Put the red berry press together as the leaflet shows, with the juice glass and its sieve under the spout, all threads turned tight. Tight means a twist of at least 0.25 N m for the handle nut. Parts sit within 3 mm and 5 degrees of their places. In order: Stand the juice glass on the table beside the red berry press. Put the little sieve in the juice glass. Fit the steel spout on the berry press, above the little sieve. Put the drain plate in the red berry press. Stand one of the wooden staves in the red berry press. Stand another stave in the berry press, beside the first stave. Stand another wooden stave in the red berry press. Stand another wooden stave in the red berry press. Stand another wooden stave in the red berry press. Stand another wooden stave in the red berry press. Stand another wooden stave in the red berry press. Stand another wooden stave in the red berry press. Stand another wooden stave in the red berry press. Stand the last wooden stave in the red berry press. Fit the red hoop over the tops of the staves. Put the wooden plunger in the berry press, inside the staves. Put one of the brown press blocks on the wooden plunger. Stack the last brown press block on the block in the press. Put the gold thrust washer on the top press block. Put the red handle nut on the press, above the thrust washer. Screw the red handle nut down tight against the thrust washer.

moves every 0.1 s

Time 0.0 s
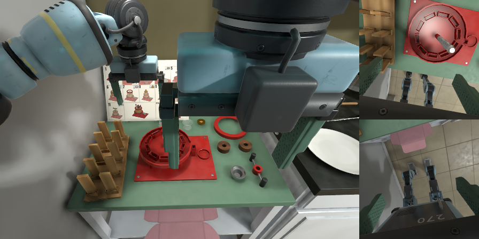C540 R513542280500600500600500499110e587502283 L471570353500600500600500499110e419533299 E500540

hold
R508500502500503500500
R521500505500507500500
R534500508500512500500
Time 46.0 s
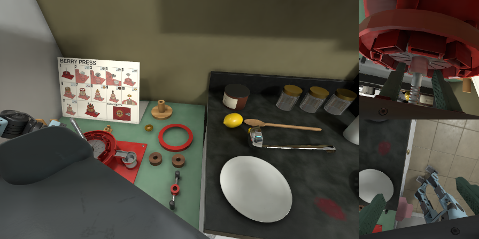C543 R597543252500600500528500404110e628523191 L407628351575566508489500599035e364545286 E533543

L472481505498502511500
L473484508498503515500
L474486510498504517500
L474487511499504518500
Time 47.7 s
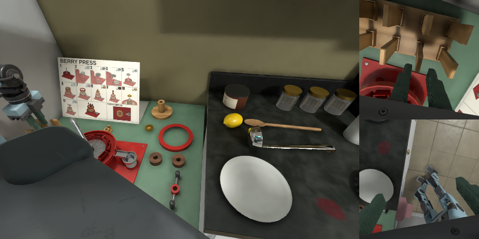C543 R597543252500600500528500404110e627523191 L366618367501600500506500600024e368536294 E533543

L500501500
L499508499500500501500
L498516499
L499519500
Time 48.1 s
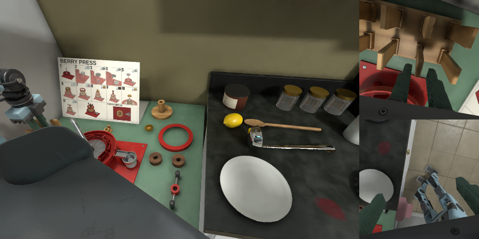C543 R597543252500600500528500404110e627523191 L366622367500600500506500600024e368537295 E533543

L500517500
L500510500
hold
hold
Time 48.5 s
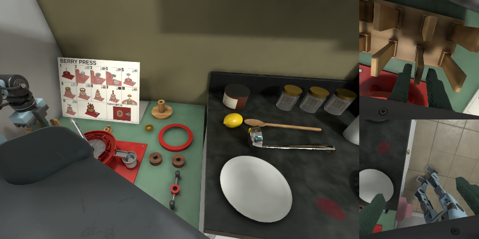C543 R597543252500600500528500404110e627523191 L366626367500600500506500600024e369538297 E533543

L500500499500500500476
hold
L500500500
hold
hold
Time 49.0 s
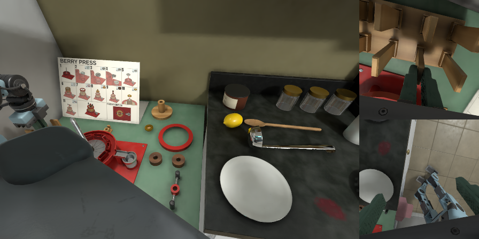C543 R597543252500600500528500404110e627523191 L366626367500600500506500600008e369538297 E533543

hold
L500488500e498499496
L503475501500501500500e496497491
L516469503500509500500
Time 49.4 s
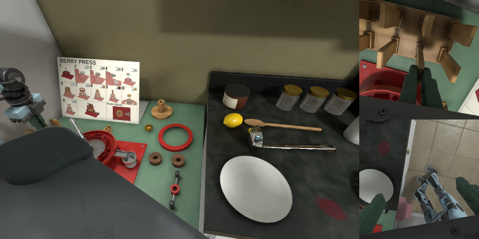C543 R597542252500600500528500404110e628523191 L367619367500600500508500600008e368537294 E533543

L530469506500518500500
L540473508499524500500
L545475509499526500500
L547476509500527500500
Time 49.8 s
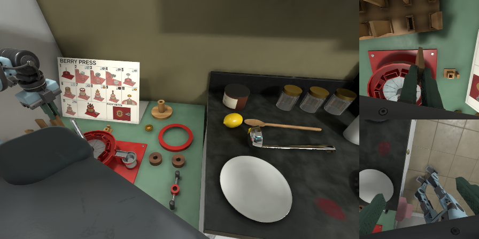C543 R597543252500600500528500404110e627523191 L385607370499600500544500590008e368537295 E533543

L546478507500527499500
L547485501499528499500
L549493494499529500500
L548500484500528500500
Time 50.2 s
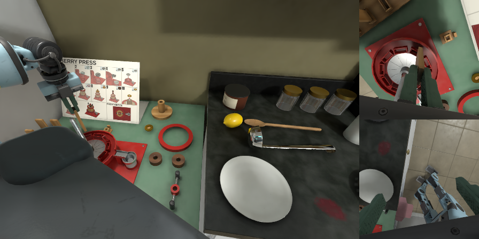C543 R597543252500600500528500404110e627523191 L406601369499600500578501563008e370539300 E533543

L546504476500527500500
L545506473500528499500
L543506473499527499500
L536505478499522499500
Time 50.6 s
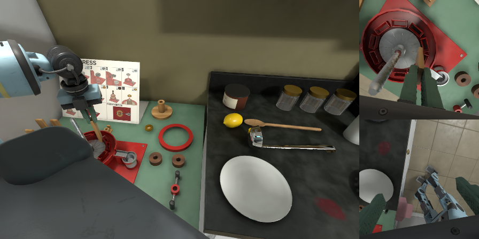C543 R597543252500600500528500404110e627523191 L425603357499600501596501527008e371540302 E533543

L526504484499516500500
L514502492500509500500
L504501498
hold
